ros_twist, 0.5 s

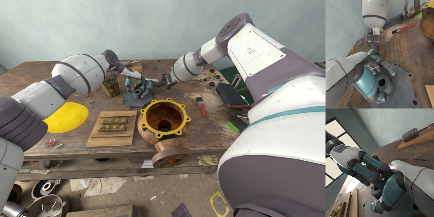R 792 -292 48, -12 92 -37, 99 12 0, 84, tips 21 5 153, 30 110 154, 6 110 154. L 792 -285 80, 0 1 -100, 15 99 1, 74, tips 21 -11 153, 30 -105 155, 6 -105 154. Base. Head -38 48. Camera 202 -49 557, 52 -42 -74, -62 -78 0

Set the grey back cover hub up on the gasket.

right_twist: {linear: {x: 0.000, y: 0.000, z: 0.000}, angular: {x: 0.00, y: 0.00, z: 0.00}}
right_gripper: {position: 0.084}
right_thumb: {thumb_x: 0.000, thumb_y: 0.000, thumb_z: 0.000}
right_index: {index_x: 0.000, index_y: 0.000, index_z: 0.000}
right_middle: {middle_x: 0.000, middle_y: 0.000, middle_z: 0.000}
left_twist: {linear: {x: 0.000, y: -0.002, z: -0.070}, angular: {x: 0.00, y: 0.00, z: 0.00}}
left_gripper: {position: 0.075}
left_thumb: {thumb_x: 0.000, thumb_y: 0.000, thumb_z: 0.000}
left_index: {index_x: 0.000, index_y: 0.000, index_z: 0.000}
left_middle: {middle_x: 0.000, middle_y: 0.000, middle_z: 0.000}
cmd_vel: {linear: {x: 0.000, y: 0.000}, angular: {z: 0.000}}
head: {pan: 0.00, tilt: 0.00}
